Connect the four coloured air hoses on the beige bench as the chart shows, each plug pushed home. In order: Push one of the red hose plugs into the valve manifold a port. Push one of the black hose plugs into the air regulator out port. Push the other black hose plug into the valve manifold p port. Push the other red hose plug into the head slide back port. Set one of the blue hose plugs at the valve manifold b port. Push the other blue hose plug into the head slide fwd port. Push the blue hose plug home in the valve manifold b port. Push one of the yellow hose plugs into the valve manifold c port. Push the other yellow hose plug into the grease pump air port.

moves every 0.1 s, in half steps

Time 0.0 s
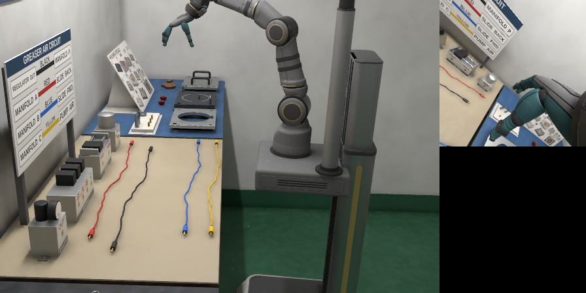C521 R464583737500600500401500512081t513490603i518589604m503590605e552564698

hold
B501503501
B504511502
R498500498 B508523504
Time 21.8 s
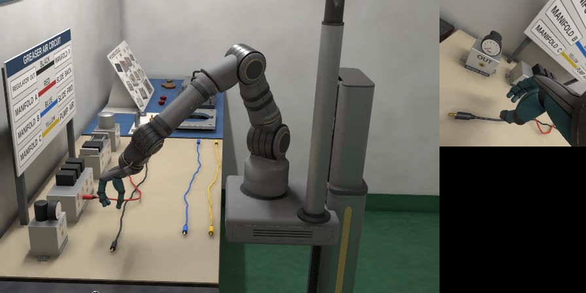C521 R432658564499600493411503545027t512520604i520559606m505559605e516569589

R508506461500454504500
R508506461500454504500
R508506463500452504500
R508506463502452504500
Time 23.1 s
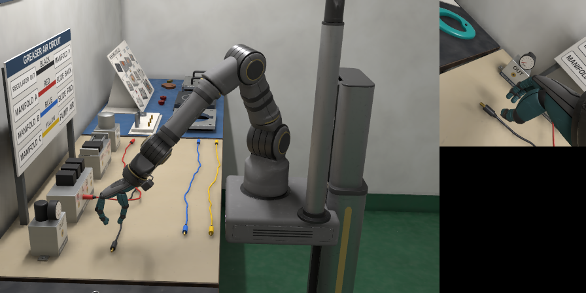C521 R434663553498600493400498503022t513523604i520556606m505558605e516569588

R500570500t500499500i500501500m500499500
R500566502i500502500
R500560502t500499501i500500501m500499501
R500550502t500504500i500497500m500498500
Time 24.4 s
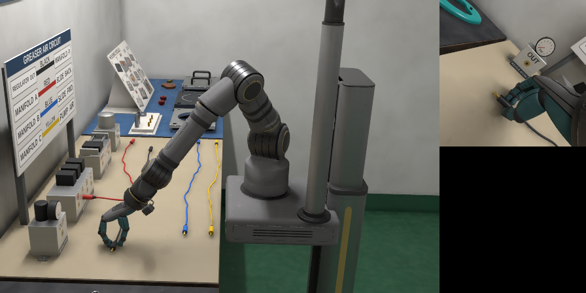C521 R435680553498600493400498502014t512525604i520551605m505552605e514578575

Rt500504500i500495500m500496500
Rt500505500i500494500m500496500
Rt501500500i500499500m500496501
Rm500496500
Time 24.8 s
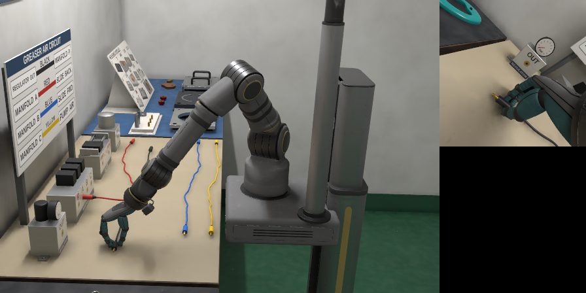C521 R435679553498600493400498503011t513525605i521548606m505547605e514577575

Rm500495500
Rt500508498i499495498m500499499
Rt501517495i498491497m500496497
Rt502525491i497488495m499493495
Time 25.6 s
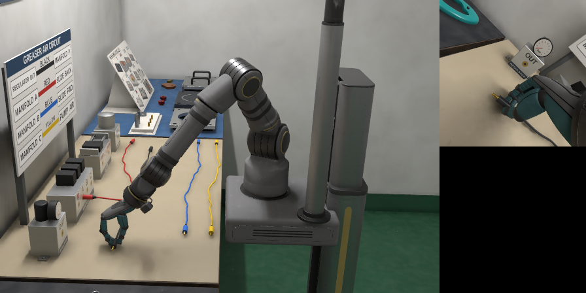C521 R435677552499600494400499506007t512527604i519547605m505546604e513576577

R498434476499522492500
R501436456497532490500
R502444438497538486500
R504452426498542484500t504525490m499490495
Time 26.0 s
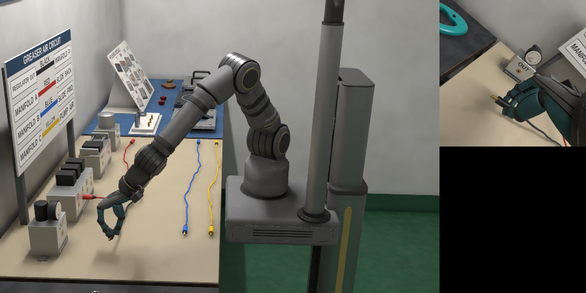C521 R435667545504600492403505524007t511527604i522546605m505546605e512574582

R504456424498544482500
R505464436496546481500
R505474454496546481500
R502486478491544485500
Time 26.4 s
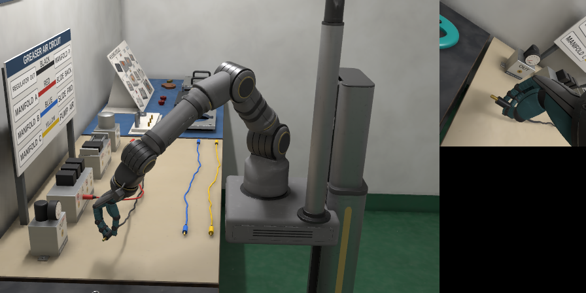C521 R435661535511599489412515545007t511527604i522546605m505546605e509578577

R501494494489544487500
R499498506487544489500
R499500512485544490500
R498502518485546490500
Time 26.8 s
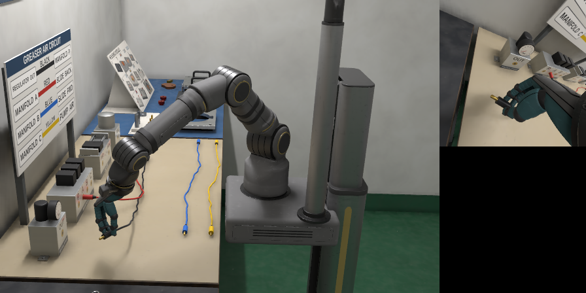C521 R436661534514597479428524565007t511527604i522546605m505546605e507581576

R500504522485546490500
R500506524485546488500
R499508526485544488500
R499510530485544488500
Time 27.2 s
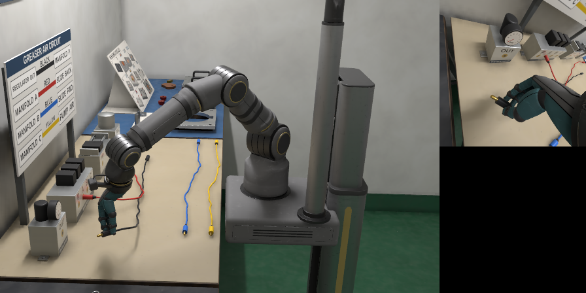C521 R436662537512594467448534579007t511527604i522546605m505546605e505581577

R501512532485544488500
R500512534485546490500
R500512534487546491500
R499510532487546491500
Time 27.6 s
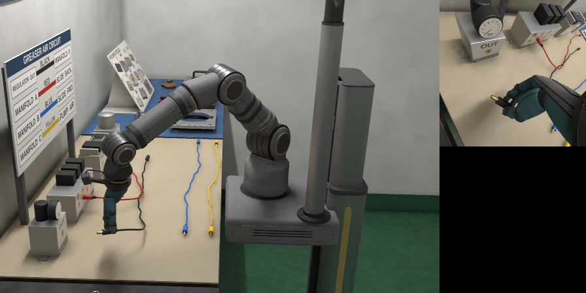C521 R436664543507589456475544586007t511527604i522546605m505546605e503580580

R499510530485544488500
R499510528485544488500
R495512526485544488500
R483520526485542492500
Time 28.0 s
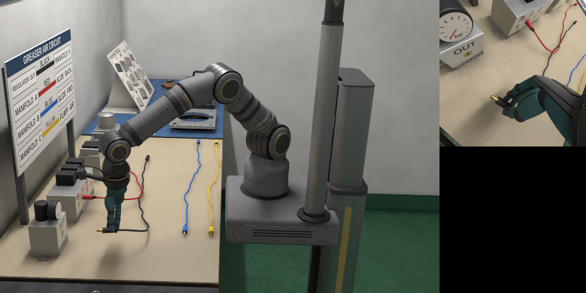C521 R435666547500585447501553585007t511527604i522546605m505546605e502580582

R469528527486540495500
R454528521490530497500
R442520512494520499500
R439512506
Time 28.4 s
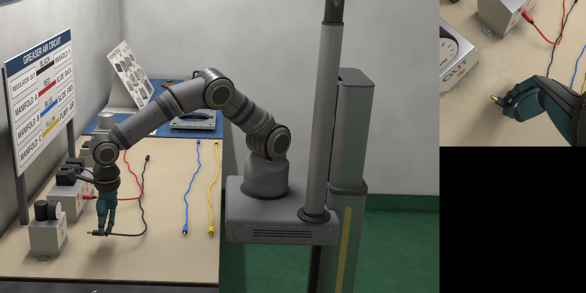C521 R427670549492582444516557581007t511527604i522546605m505546605e496584582

R441504504
R449500503
R457498504
R472498503
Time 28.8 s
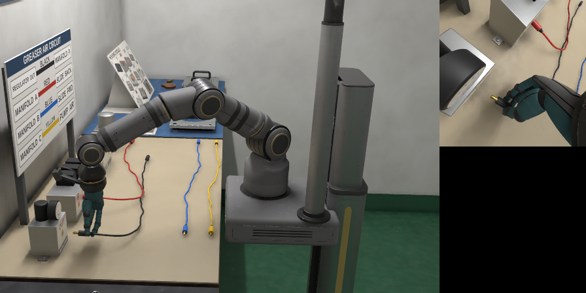C521 R419670550492582444516557581007t511527604i522546605m505546605e491591582

hold
R496500502
hold
hold
R490500501498506498500
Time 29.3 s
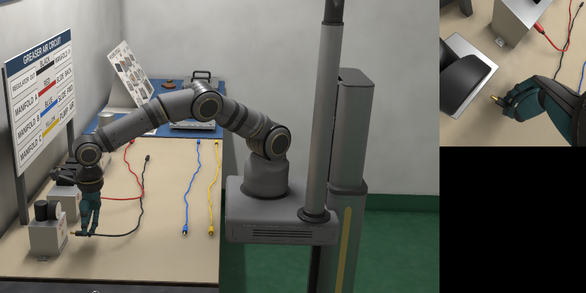C521 R418671550491582443516557580007t511527604i522546605m505546605e489592582

R482500502499510494500
R478500502
R480500502
R482498502
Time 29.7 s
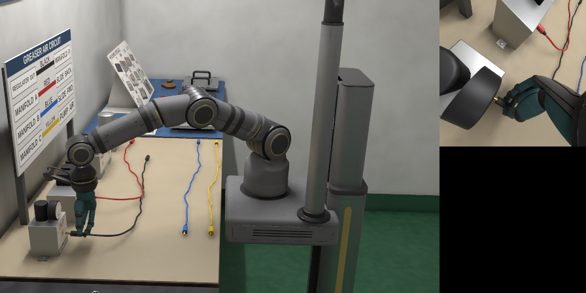C521 R414671549491582444521557579007t511527604i522545605m505546605e487597582

R484498502
R484498502
R486498501
R486498501
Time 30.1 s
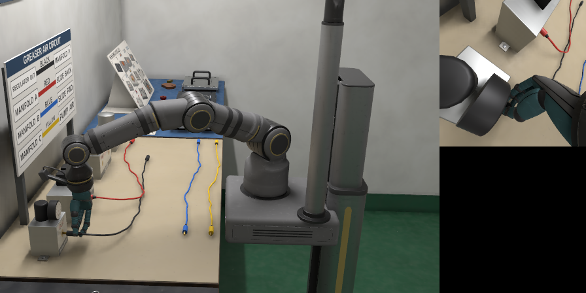C521 R412671550492582444521557579007t511527604i522546605m505546605e485600582

R486498501
R488498501
R490498501
hold
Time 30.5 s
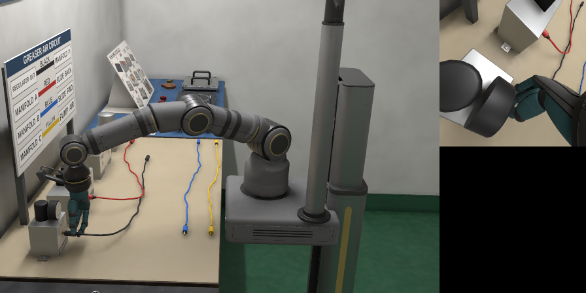C521 R411671550492582443521557579007t511527604i522546605m505547605e483602582

hold
hold
R492498501t505529487i495485494m499487493
R488496501t506530486m499486492
R484494498
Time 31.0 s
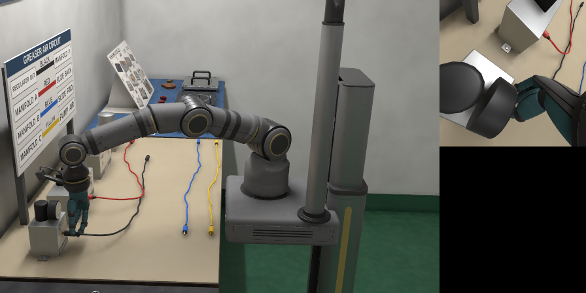C521 R410671550492582444522557580006t510528604i525545606m506547605e483603582

R482494498t506530486m499485492
R478494496
R476494496
R477492494
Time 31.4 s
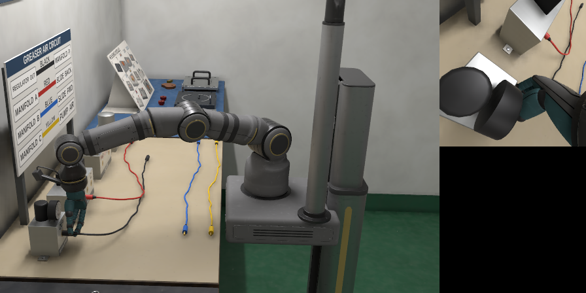C521 R409670549493582444522556580006t510529604i525546606m507548606e481607583

R481492492
R481494494
R480496498
hold
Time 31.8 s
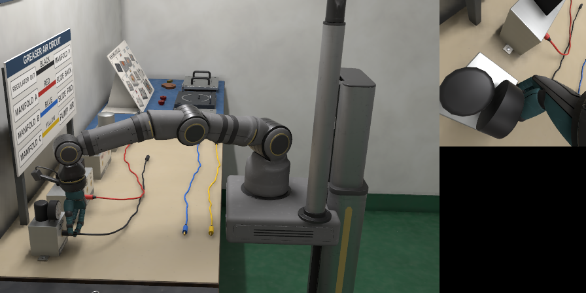C521 R408670549493583444523556580006t509530604i525547606m507549606e480609583

hold
R492498499
R504498500
R508498501
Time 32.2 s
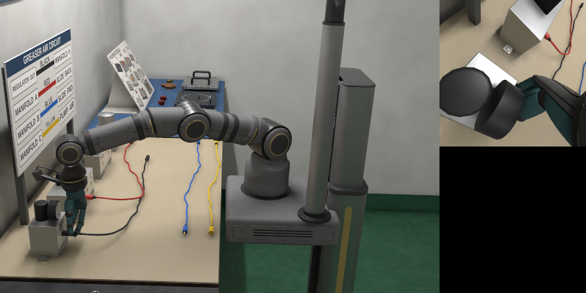C521 R409670549492582444522557579006t510530604i525547606m507548606e481607583

R508498501t505522491i492486494m498487494
R506498501t501508498i497496499m499496499
Rt499500500i500501500m499501500
Rt498500500i501501500m499502500
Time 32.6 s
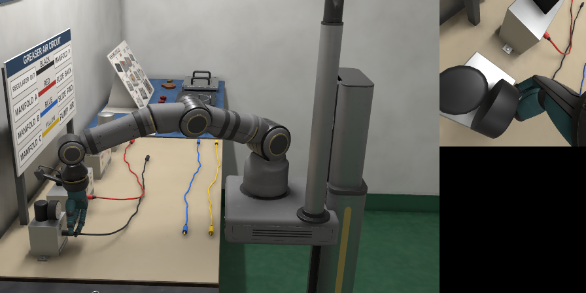C521 R409670549491582443521557579009t511528605i525549607m507550606e483603582

Rt498499499i501502499m500502499
Rt499498499i500502499m500502499
Rt500495499i500506499m500505499
Rt502491500i498512499m499508500
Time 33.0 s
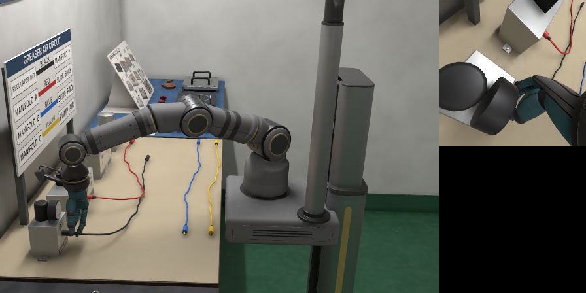C521 R410670549491582443521557579016t510525604i525553606m507554605e483603582

Rt502494501i496509500
Rt502497501i497504500m499504500
Ri497500500m499501500
Rt501500500i498499500
R500496502i498499500
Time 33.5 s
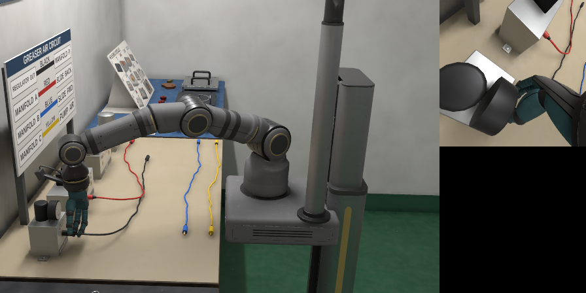C521 R410670549491582443521557579027t512520604i521559605m506559605e483603582

R508478503
R518458502
R542442500504490500500
R562436502508478499500
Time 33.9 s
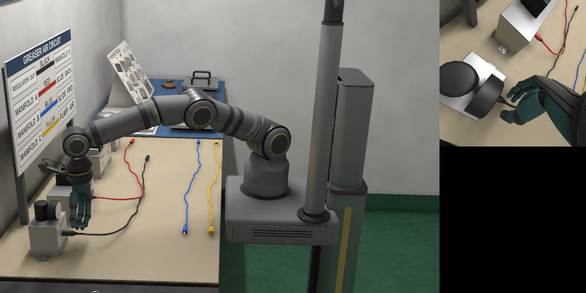C521 R414664549492582444519556580026t512520604i520559605m506559605e486598582

R577442514510466497500
R577452534514460497500
R562468559514456499500
R544480581516454504500
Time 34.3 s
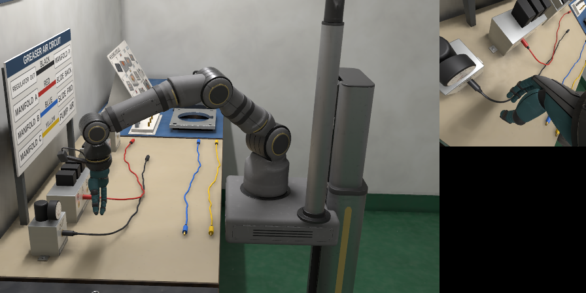C521 R426657555505586450500550587026t512520604i520559605m506559605e496584584

R526490603516454504500
R516496620516454506500
R509500632516454506500
R508500634516454506500
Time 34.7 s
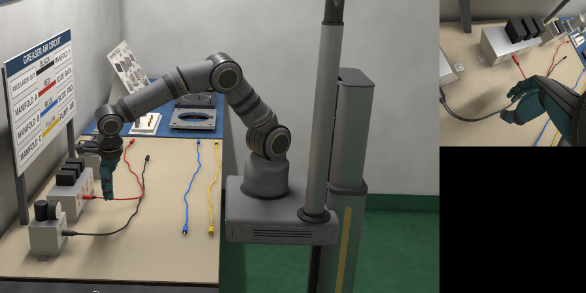C521 R429656575513591460475542587026t512520604i520559605m506559605e502576591

R508500636516456506500
R510500634516456506500
R510502636516456506500
R510502634516454506500
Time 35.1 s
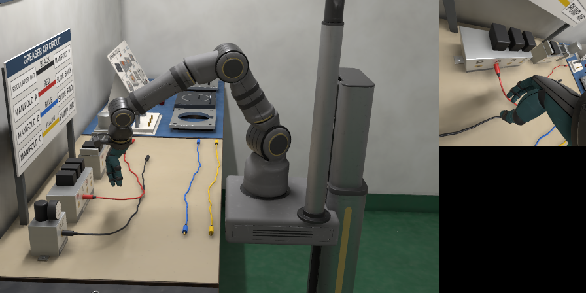C521 R430657598519594472452533581026t512520604i520559605m506559605e507571598

R510502634516454506500
R510502634515454508500
R510502634515456508500
R510504634513458509500
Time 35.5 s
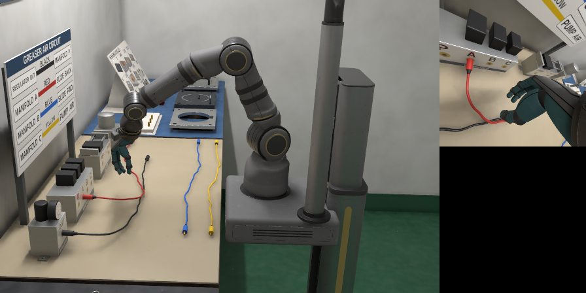C521 R432657620521597486431525568026t512520604i520559605m506559605e511567605

R510504634509462511500
R511504630507464511500
R511504628505464511500
R511502624505466511500
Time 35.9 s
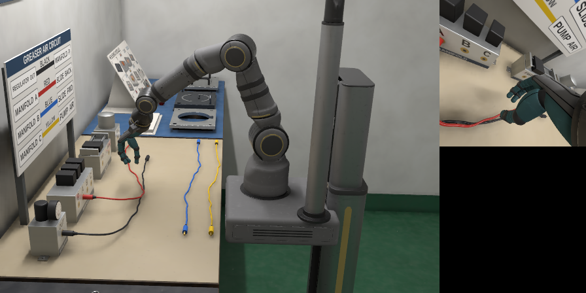C521 R434658642517598493417518552026t512520604i520559605m506559605e513566612

R510502622505466513500
R510504618505468513500
R510504614505468513500
R511504612505470511500
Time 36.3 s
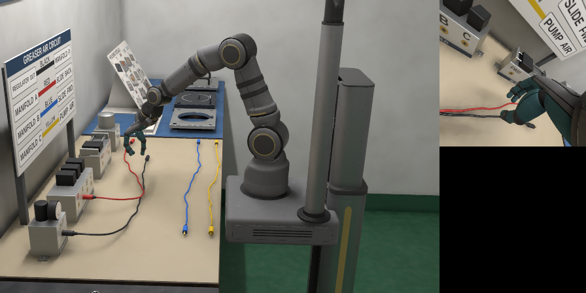C521 R435658659512599498408512539026t512520604i520559605m505559605e513567621

R509504607505470511500
R509502604505472511500
R508502599505472511500
R508502595505474509500
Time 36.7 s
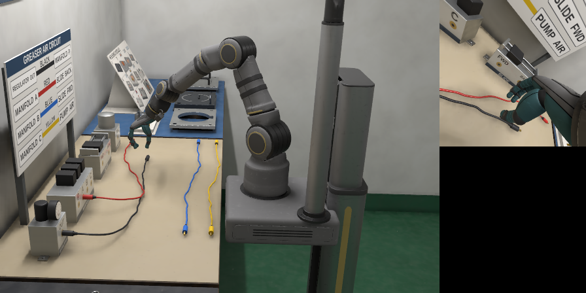C521 R437659678505600502402505522026t512520604i520559605m506559605e513570632

R507504591503474508500
R507504587503476508500
R507504583503476508500
R508502577503480508500
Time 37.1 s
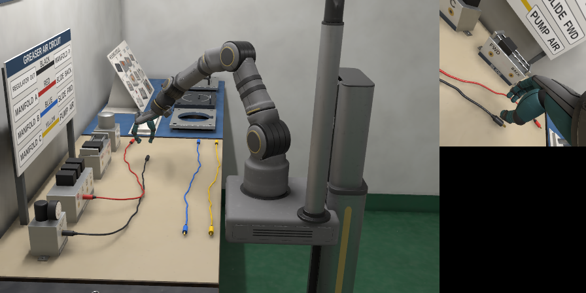C521 R438660691501600504400501509026t512520604i520559605m506559605e514575643

R504502555501486506500
hold
hold
hold
hold
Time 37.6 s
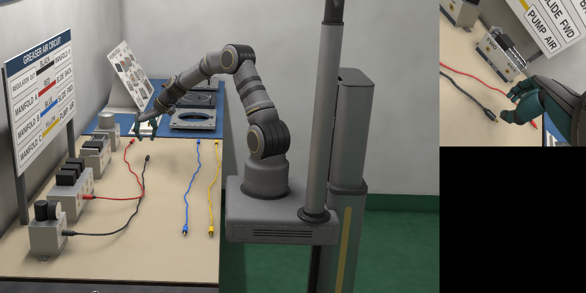C521 R438660698498600505400498503026t512520604i520559605m506559605e514578648

hold
hold
R500500498
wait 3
R498526500t501502500i500498500m500498500
R498552500t501505499i500497499m500497499
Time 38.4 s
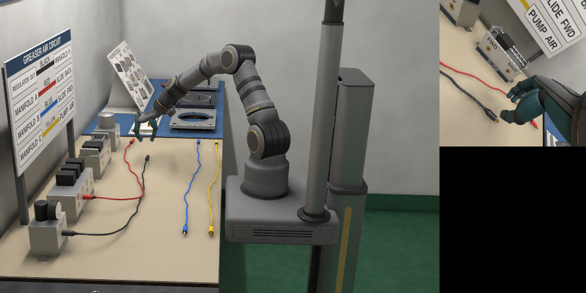C521 R438661698498600505400498503026t512520604i520558605m505558605e514579648

R498572500t500502500i500498500m500498500
R498574500t501506499i500496499m500496499
R498568500t500499500i500500501m500500501
R500560502t500500501i500499500m500499500
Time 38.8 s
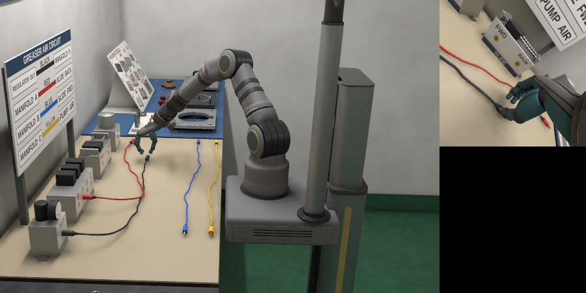C521 R438674698498600504400498503019t513524604i520555605m505555605e513583653

R500550502t500502500i500499500m500498500
R500538500t500500501i500499500m500499500
R498524500
R498512498m500501500
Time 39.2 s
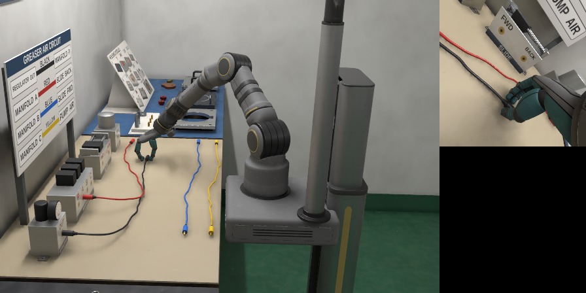C521 R438679698498600505400498503018t513524605i520555605m505554605e512587656

Rt500499500
hold
R500506500500498500500
hold
Rt500498500i500501500
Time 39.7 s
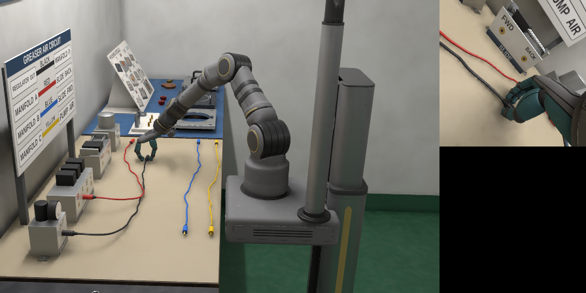C521 R438679698498600505400498502018t513524604i520555605m505555605e512587656

hold
Rt500504500i500495500m500495500
Rt500503500
Rt500504500i500494500m500495500
Rt500504500i500493499m500495500
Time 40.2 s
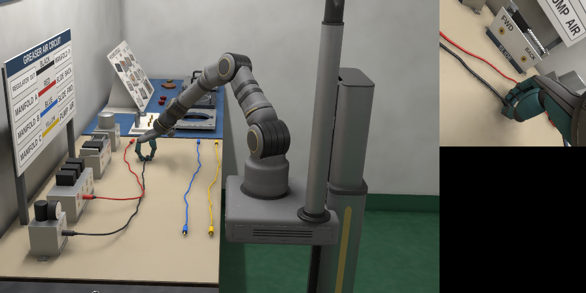C521 R438679698498600505400498503013t513527604i520552606m506551606e512587656

Rt500499500i500492499m500499500
R502506498500500498500i500492499m500500499
Rt500503499i499498499m500496498
Rt501513496i498495498m499492497
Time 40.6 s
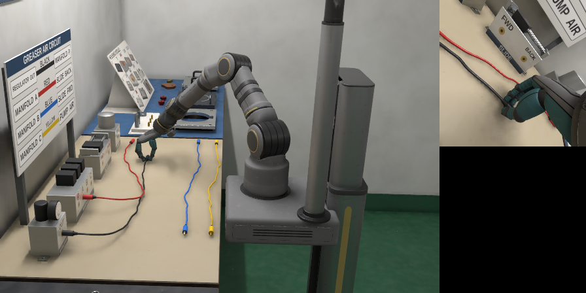C521 R438679698498600505400498503011t513526604i521547606m506550605e512587656

Rt502522492i497492496m499489496
Rt503524491i498490496
R500496500500498500500m499490495
R500478500500494500500m499489495
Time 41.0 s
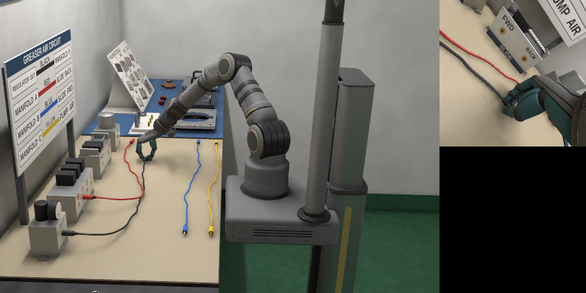C521 R438679698498600505400498502007t513528604i520547605m505549605e512587656

R499458492500488500500
R498440476500482500500
R499442452500476498500
R501454428500470498500
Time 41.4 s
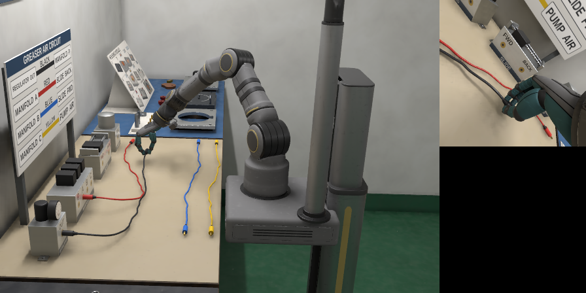C521 R438671693498600505400498492007t513528604i521547605m504549605e514583653

R501466410500466498500
R502474400500464500500
R501474394498464500500
R501476392498462500500
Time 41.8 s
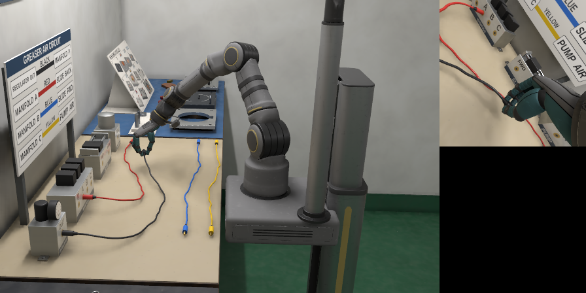C521 R438666677497600505404499472007t513528604i521547605m504549605e516577648

R500476387498462498500
R500478383500460498500
R496480379500460498500
R495482375500458500500
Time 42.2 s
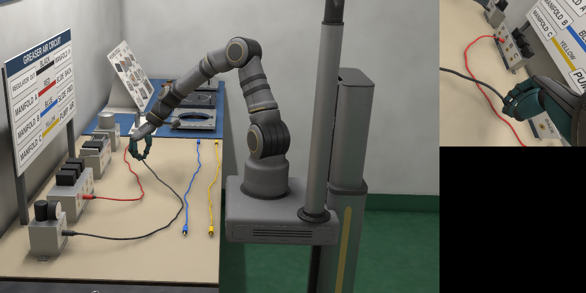C521 R438662657497600505413499451007t513528604i521547605m504549605e518572641

R493486377498456500500
R490490378498454500500
R490494386498454498500
R489498392500452498500
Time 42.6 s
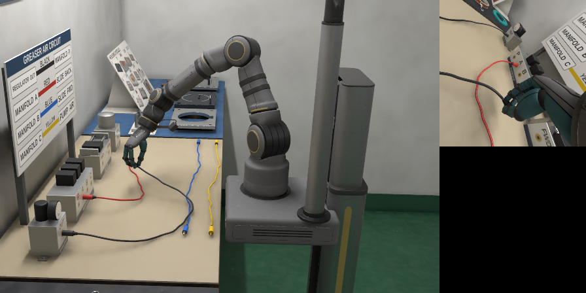C521 R436661637496600503429500430007t513528604i521547605m504549605e517570637

R487502396500452500500
R484504398500452500500t501521491m500489494
R482508398500452500500
R480510397500452500500
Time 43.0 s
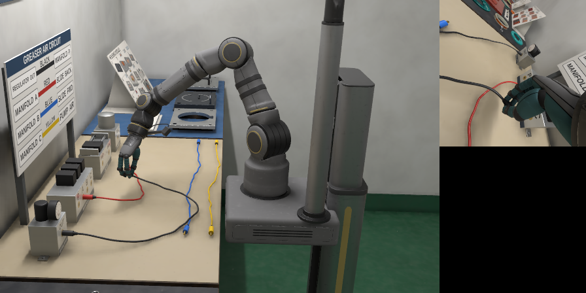C521 R434661622495600503448500415007t513529604i521547605m505549605e512572636

R480512397500454500500
R478512397500454500500
R480514399500454500500
R480514399500452500500
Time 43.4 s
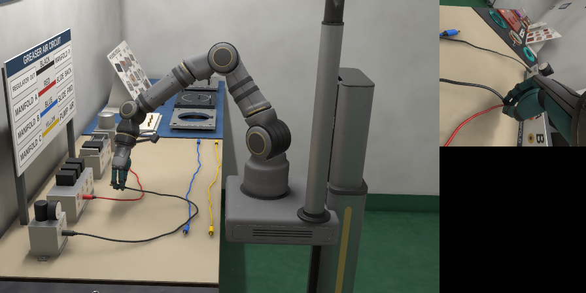C521 R431664603495600502476500403007t513529604i521547605m505549605e504576635

R478516403500452500500
R475516413500454500500
R469522432500458500500
R460528458500464500500
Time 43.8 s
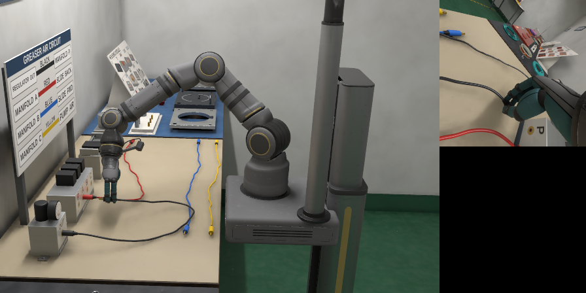C521 R427666590495600501499501400007t513529604i521547605m505549605e494583632

R462528480500472500500
R475518493
hold
hold
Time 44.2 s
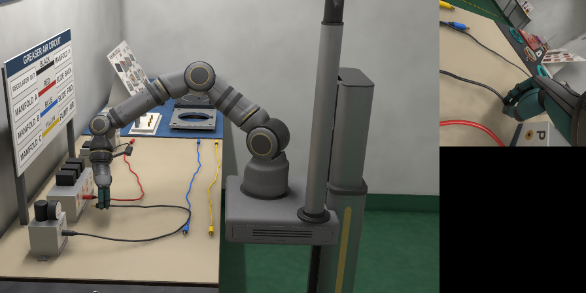C521 R422670587495600500512501401007t513529604i521547605m505549605e487590631

hold
hold
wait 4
R488498503500504500500
R476498503500508500500
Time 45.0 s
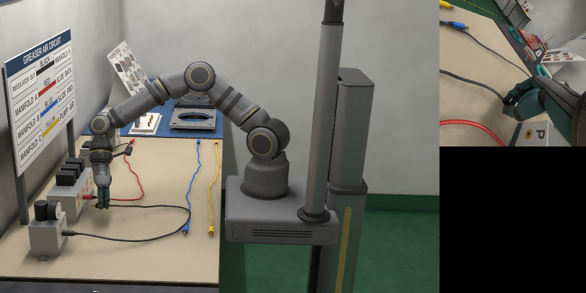C521 R421670588495600500511501401007t513529604i521547605m505549605e487590631

R468500503500510498500
R468500503500510498500
R472500503
R476498502t502521491m499488493
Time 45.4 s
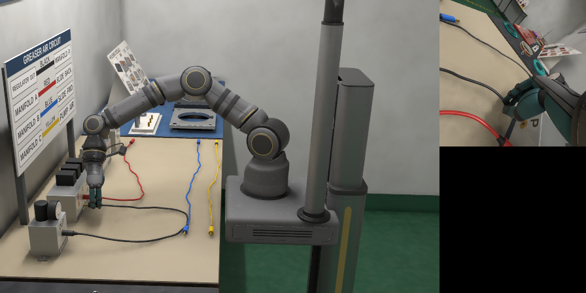C521 R416670588496600501506501400007t513529604i521547605m505549605e484593629

R482500502
R484498502
R486500503t503522491i497489496m501488495
R484498500
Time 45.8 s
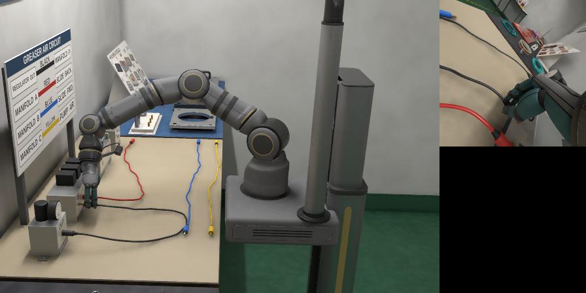C521 R413670588496600501505501400007t513528604i520547605m504548605e482595629

R486500501
R486500503
hold
R492498503500502502500
